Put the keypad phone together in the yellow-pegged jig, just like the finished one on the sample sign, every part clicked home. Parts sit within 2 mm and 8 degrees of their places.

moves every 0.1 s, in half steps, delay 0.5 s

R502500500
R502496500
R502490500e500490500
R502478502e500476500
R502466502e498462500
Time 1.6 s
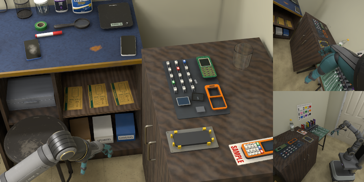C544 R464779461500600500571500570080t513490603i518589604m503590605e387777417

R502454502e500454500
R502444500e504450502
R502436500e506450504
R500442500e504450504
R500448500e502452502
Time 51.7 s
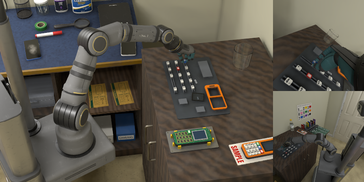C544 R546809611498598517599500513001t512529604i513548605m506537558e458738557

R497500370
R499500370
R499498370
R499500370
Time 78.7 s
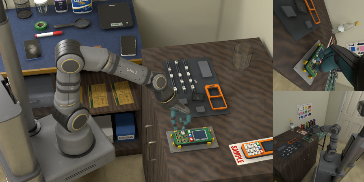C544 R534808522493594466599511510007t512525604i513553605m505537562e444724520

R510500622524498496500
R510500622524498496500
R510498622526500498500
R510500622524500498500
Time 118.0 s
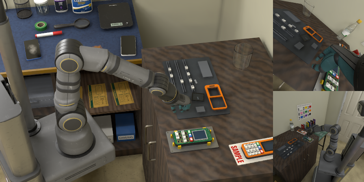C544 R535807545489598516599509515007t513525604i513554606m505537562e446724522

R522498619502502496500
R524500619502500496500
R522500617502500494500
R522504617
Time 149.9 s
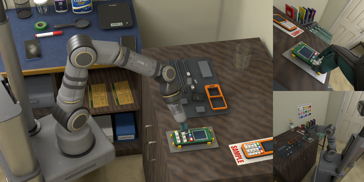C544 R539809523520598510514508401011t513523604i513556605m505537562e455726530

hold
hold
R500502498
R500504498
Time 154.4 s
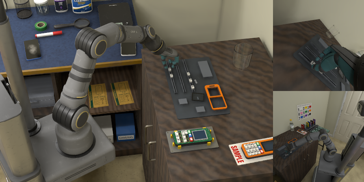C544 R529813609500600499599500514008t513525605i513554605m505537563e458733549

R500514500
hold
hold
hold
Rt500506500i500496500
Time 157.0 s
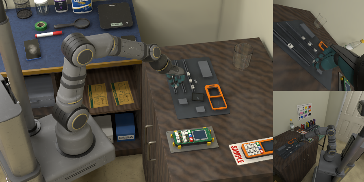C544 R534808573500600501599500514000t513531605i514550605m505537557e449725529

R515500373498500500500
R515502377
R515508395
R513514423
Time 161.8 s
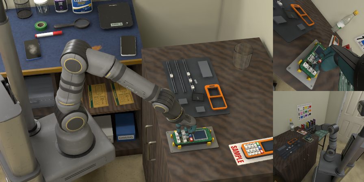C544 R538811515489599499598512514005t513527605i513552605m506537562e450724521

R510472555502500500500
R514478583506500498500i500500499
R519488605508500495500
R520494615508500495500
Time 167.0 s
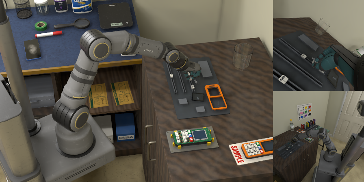C544 R550811589497598517599500514001t513530605i514549606m506537557e460731542

R487500371
R487500371
R487500371
R487500373
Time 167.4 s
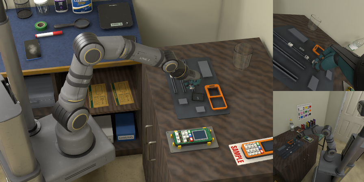C544 R547808568498598518599500514000t513530605i514549606m506537557e456726530

R487500373
R488504379
R488506387
R492512410
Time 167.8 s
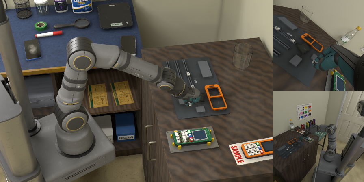C544 R545808547498598518599500514000t513530605i514549606m506537557e452725524

R496516440
R498514470
hold
R500502498
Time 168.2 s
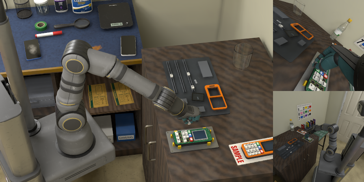C544 R543808524498598518599500514000t513530605i514549606m506537557e450724520

hold
hold
hold
hold
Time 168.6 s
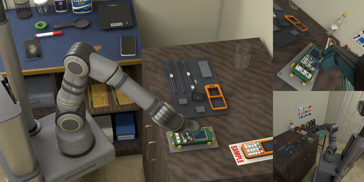C544 R541810511498598518599500514000t513530605i514549606m506537557e453725518

hold
R502500502
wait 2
R502502500500504500500t501504499i500497499
R502504498500506500500
R500504498t501503499i500498499m500500501
R500504498
hold
Rm500500501
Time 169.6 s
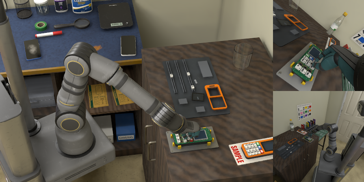C544 R541810511497598517599500514000t513530605i514549606m506537557e453725518

Rt500502499
Ri500498500
Rt500501500i500499500
Rt500499500i500501500m500500499
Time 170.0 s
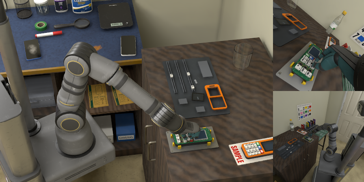C544 R541811511498598518599500511001t513530605i513549606m506537558e453725518

hold
Rt500498500i500502500
Rt500498500i500502500
hold
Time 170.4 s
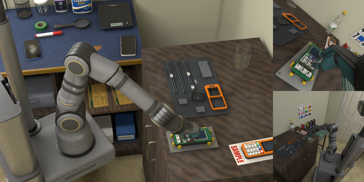C544 R541811511498598518599500511001t513530604i513550606m506537559e453725518

Rm500500502
Rm500499503
R502496502
R500494500m499500502
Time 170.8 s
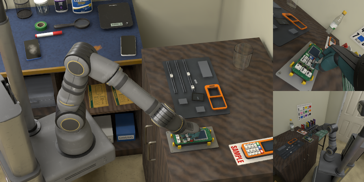C544 R541811511498598518599500511003t513528604i513551606m506537558e453725518

R492492499499496512500m499500502
R482496497498492524500
R484502497496492522500m500500501
R492506499
R498508500
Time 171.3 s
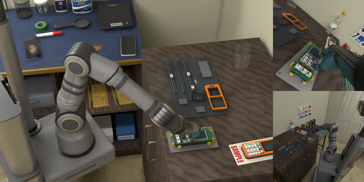C544 R541811511498598518599500511005t513527604i513552606m506536560e453725518

R500508500
R500508500
hold
hold
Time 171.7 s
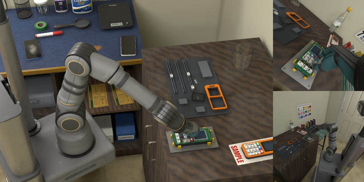C544 R538810510487598516598511515005t513527604i513553606m505536562e454725519

R501492510t499498500i499502500
R502478526
R508472558
R512478587502500498500
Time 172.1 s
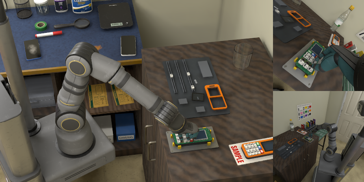C544 R538811510487598515598511515004t513527604i513552606m505536562e454725519

R514490609502500496500
R514496619502500494500
R515498623
R515498625502502496500
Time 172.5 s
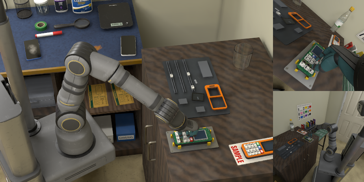C544 R538809513486598515598511515007t513525604i513553605m505536562e453725519

R515498623502502496500
R515498623502500494500
R515500623502500494500
R515500623
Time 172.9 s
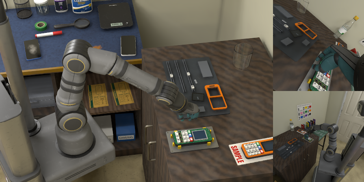C544 R541807535489598516598509515007t512525604i513553605m505536562e451724522

R515500623502502496500
R514500621502502496500
R515500623502502494500
R514502621
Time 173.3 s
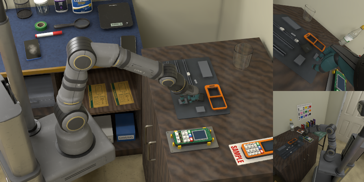C544 R544807555491598516599506515007t512525604i513553605m505536562e453725525

R514508617502500494500
R513518603
R509530572502500496500
R505536538
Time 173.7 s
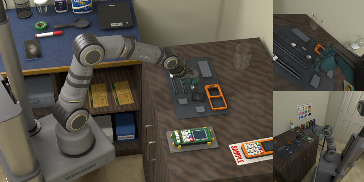C544 R546807578494598517599504514007t512525604i513553605m505536562e457727533

R501526512
R500512502500500498500
hold
hold
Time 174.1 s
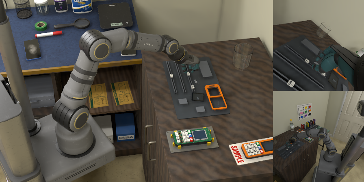C544 R549809598496598517599501514007t512525604i513553605m505536562e462733545

hold
hold
hold
hold
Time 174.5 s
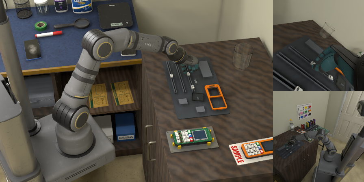C544 R549813601498598517599500514007t512525604i513553605m505536562e463736549

R502498498
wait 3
R500508500
R500516502
R500518502
R500516502
hold
hold
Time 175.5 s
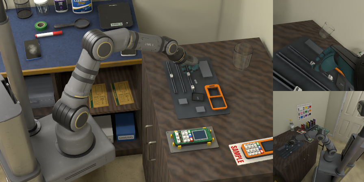C544 R549813601498599517599500514007t512525604i513553605m505536562e463736549

hold
Rt500503500i500497500
Rt501505500i501494500
hold
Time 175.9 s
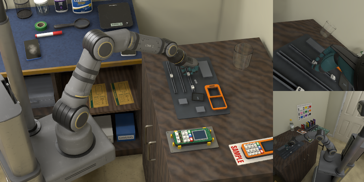C544 R549816602498599517599500514007t512525604i513553605m505536562e464736550

Rt500505500i501494500
Rt500501500i500498500
Rt500504499i501494498m500500499
R502498500m500500497
R502488500t500507498i501493498
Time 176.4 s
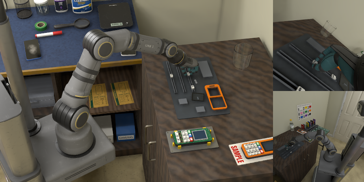C544 R549816602498599517599500514002t513528605i513549606m505536562e464737550

R500474494m500500497
R496460472m500500497
R490456445t501506498
R486464415
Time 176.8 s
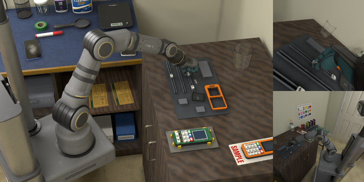C544 R549816602498599517599500514001t513529605i513548606m505536562e464737550

R481478397
R482492385
R480498383
R480500383
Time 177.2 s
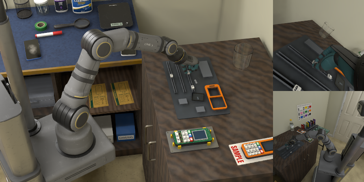C544 R548810597498599517599500514000t512529605i513548606m505537558e462733546

R480498383
R480500383
R482500381
R482500383
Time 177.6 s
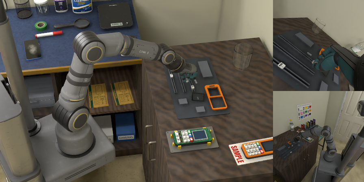C544 R545808578498598517599499514000t513529604i513548606m505537557e456727534

R482500383
R480500383
R480502383
R480504389
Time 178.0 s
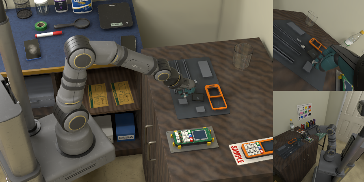C544 R541808557498598517599499514000t513529604i513548606m505537557e450724525

R483506399
R489512423
R494516446
R498514474
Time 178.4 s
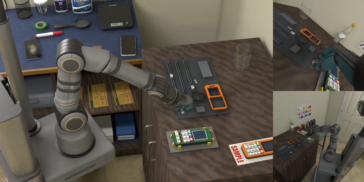C544 R537808535498598518599499513000t513529604i513548606m505537557e444723520

R499506490
hold
hold
hold
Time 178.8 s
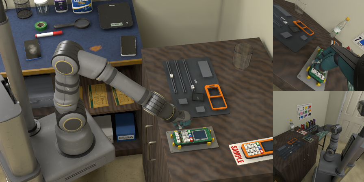C544 R534809520498598517599499514000t513529604i513548606m505537557e444723518

hold
hold
R502502502
hold
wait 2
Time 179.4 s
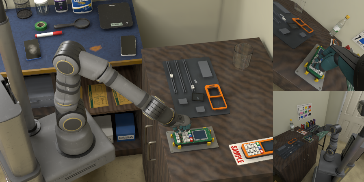C544 R534810519498599517599500514000t513529604i513548606m505537557e445724518

R500500500500510500500
R502502500500518500500t502505499i501495498
R502504500t502504499
R502504500500508500500i500496499m500500501
Rt500504499
Rm500500502
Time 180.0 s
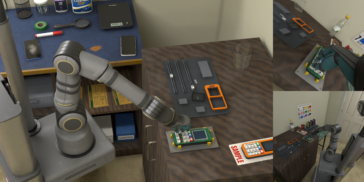C544 R534810519498599517599500514000t513529604i513548606m505537557e445724518

hold
hold
R502500500500488500500
R502498500500480500500
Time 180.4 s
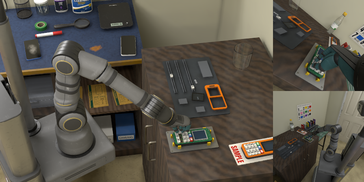C544 R534811519499599517600500506001t514529605i514548606m505537557e444723518

R502498498500482500500m500500501
hold
Rt500503500
hold
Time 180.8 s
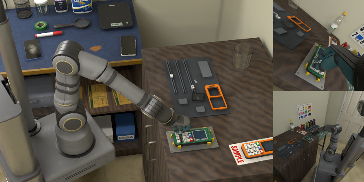C544 R534811519499599517600500505001t513529605i513548606m505537559e444723518

Ri501496499
Rt500504499
hold
hold
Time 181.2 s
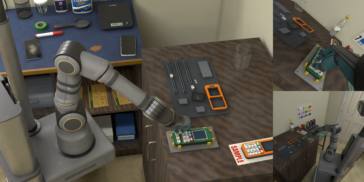C544 R534811519498599517599500515001t513529605i513548606m505537560e445724518

hold
hold
R502502502
Rt500503499i500497499
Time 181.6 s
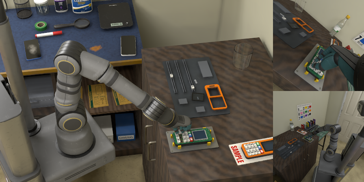C544 R534811519498598517599500515001t513528605i514548606m505537560e445724518

Rt500501500i500499500
Rt500499500i500501500
Ri500501500
R500500500t500498500i500502500
Rt500497500i500503500
